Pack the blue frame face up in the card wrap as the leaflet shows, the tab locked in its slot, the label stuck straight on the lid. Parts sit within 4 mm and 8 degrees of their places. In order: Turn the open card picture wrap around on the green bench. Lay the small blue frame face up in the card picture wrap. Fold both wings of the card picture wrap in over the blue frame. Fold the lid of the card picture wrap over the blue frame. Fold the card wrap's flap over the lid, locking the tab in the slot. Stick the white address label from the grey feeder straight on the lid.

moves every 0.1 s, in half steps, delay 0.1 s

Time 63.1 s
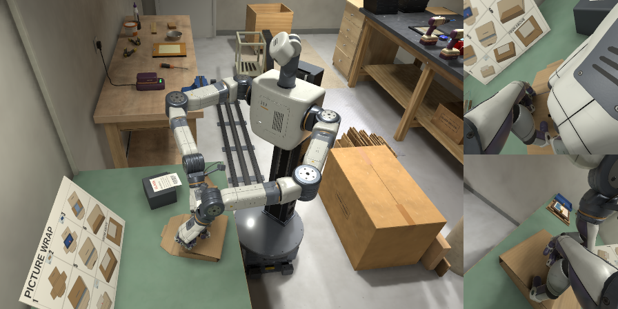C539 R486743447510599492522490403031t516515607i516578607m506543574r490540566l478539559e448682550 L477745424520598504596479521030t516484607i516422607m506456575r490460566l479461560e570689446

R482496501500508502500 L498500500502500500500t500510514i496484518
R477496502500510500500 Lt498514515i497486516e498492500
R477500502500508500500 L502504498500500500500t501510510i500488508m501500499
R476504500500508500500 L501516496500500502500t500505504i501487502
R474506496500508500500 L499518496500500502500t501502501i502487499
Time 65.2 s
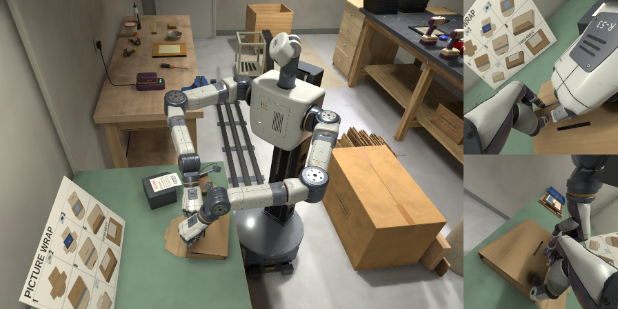C539 R479744447508599491513490401031t516516607i516578607m506543574r490540566l478539559e447682552 L475741423507600502597493521006t517468622i517437628m506456564r490459557l478459552e575688443

L505476495499500506500t502483493i501513495r499498499e515482494
L519472493498498512500t501485494i501513495e538488488
L543484495495494515500t501494496e574498480
L563504498495492517500t501497492i501507495e595510479
L571508501497492520500t497535499i497468495m500501511r500502510l501503509e604510483
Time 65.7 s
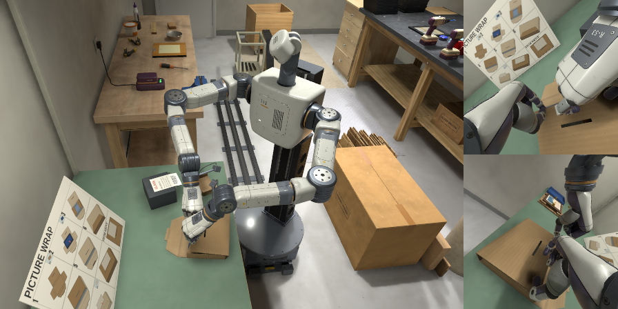C539 R479744447508599491513490401031t516516607i516578607m506543574r490540566l478539559e447680552 L478737422500600500597500523000t518455617i518446625m506455563r490457556l478458551e583686441

L569504501497492520500t497529492i498474484
L571510501495490517500t499518494i499484489l501502506
L555506501495492515500t500506492i500494490l500500502
Rt500500499 L528504501t499503497i500497496
Lt498504498
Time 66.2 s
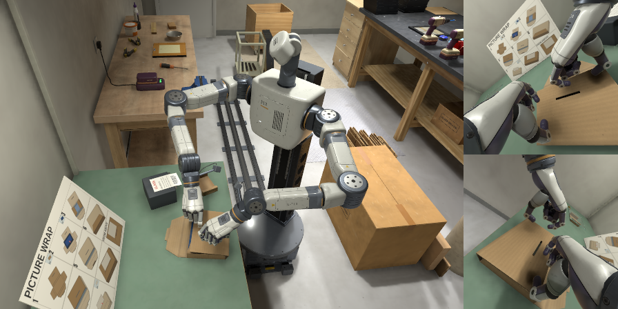C539 R479744447508599491513490401031t516516607i516578607m506543574r490540566l478539559e447681552 L495738422484599494594517530025t516480609i516425611m506456574r490459566l479461559e607689439

hold
Rt500499500 L500500500500500500500t501501500
L514506500499498504500
L530514501496496510500
R500502500 L538524502496494513500
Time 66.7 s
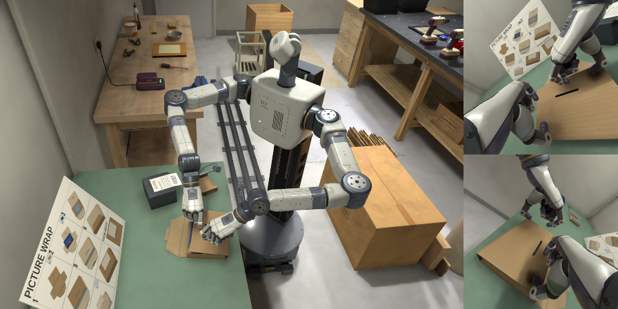C539 R479744447508599491513490401030t516516607i516578607m506543574r490540566l478539559e447681552 L496739422482598494593519530031t516484607i516421608m506456574r490459566l479461560e610690439

Rt500499500 L534532504495494515500
L522526504496498512500
L510514502
Rt500499500 L502502500500500502500
hold
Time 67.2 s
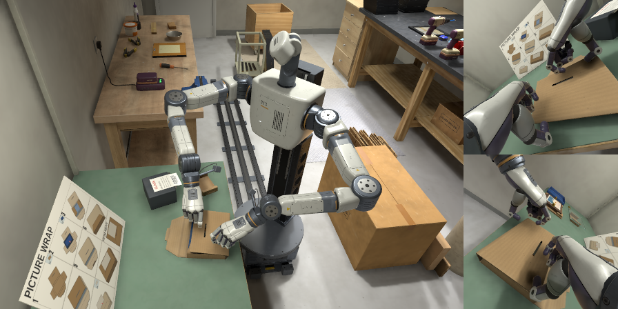C539 R479744447508599491513490401031t516516607i516578607m506543574r490540566l478539559e447681552 L503744423473596490590529532031t516484607i516421608m506456574r490459566l479461560e620694441

hold
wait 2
R500504500 L498514502500498500500
R498508500 L497526504
R498512500 L499534504500496500500
R500512500500502500500 L500532502500500500500
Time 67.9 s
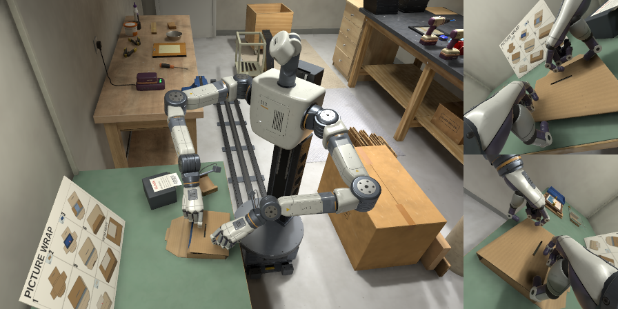C539 R479744447508599491513490401031t516515607i516578607m506543574r490540566l478539559e447681552 L503747423473596490590529533031t516484607i516421608m506456574r490459566l479461560e620696441

R504508501500510500500 L495522495500510498500
R510506502500520498500t500499500 L492514487500520498500
R512506500500526498500 L487512482500526498500
R511502498500526500500 L483512479500524498500i499498503e475470492
R505484497500518500500 L486510484500516498500e479480494
